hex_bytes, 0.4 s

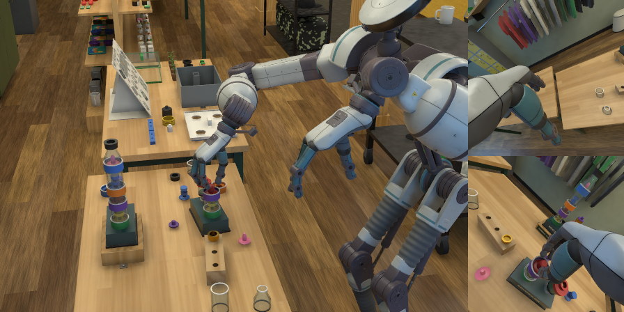R -87 944 1677, -1 100 0, -88 -1 -48, 27, tips 21 31 153, 34 77 155, 9 80 154. L 187 620 1106, -1 100 -1, 90 1 43, 119, tips 22 14 152, 30 -130 154, 6 -130 154. Base. Camera 1123, 0 45 89, 100 1 0

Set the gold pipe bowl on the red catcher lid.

9358A36887F98047868387FE7878008008A37F38008897FF800800800800800800000800800800800800800800800800800800800
